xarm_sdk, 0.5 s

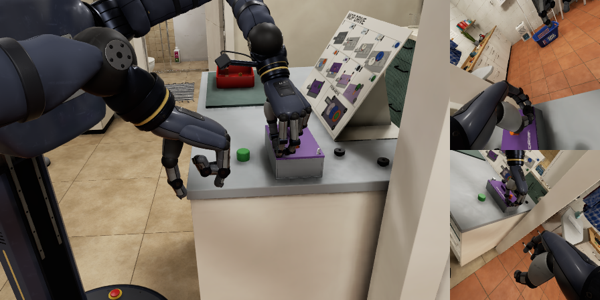R 451 -107 1006, 0 0 -100, 69 72 0, 27, tips 15 17 124, 15 75 125, 6 43 74, -10 41 66, -21 39 59. L 511 148 953, 0 1 -100, -66 75 0, 14, tips 17 -31 124, 25 -61 125, 6 -61 125, -10 -43 56, -22 -42 51. Base. Camera 656 -509 1286, -34 83 -45, 93 36 -4
right.set_servo_cartesian([451.4, -107.4, 1006.3, 179.9, 0.1, 136.1])
right.set_gripper_position(237)
right.move_thumb(15.3, 17.5, 124.4)
right.move_index(15.2, 75.4, 125.2)
right.move_middle(6.5, 43.1, 73.7)
right.move_ring(-9.8, 40.6, 65.6)
right.move_little(-21.5, 39.3, 59.4)
left.set_servo_cartesian([510.8, 148.3, 952.6, 179.8, 0.3, -138.9])
left.set_gripper_position(127)
left.move_thumb(16.6, -31.4, 124.0)
left.move_index(24.6, -60.6, 125.0)
left.move_middle(6.3, -60.9, 124.8)
left.move_ring(-10.3, -43.1, 55.9)
left.move_little(-22.2, -41.6, 50.7)
base.move(0.0, 0.0, 0.0)

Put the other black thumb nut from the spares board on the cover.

right.set_servo_cartesian([451.5, -106.7, 1005.9, 179.9, 0.2, 136.1])
right.set_gripper_position(235)
right.move_thumb(15.2, 17.6, 124.4)
right.move_index(15.2, 75.2, 125.2)
right.move_middle(6.5, 43.4, 73.5)
right.move_little(-21.1, 38.5, 58.9)
left.set_servo_cartesian([512.8, 148.4, 952.5, 180.0, 0.4, -178.0])
left.set_gripper_position(3)
left.move_thumb(16.6, -48.8, 118.4)
left.move_index(22.4, -52.0, 122.1)
left.move_middle(5.6, -51.7, 120.5)
left.move_ring(-10.7, -42.6, 55.6)
left.move_little(-21.8, -41.5, 50.6)
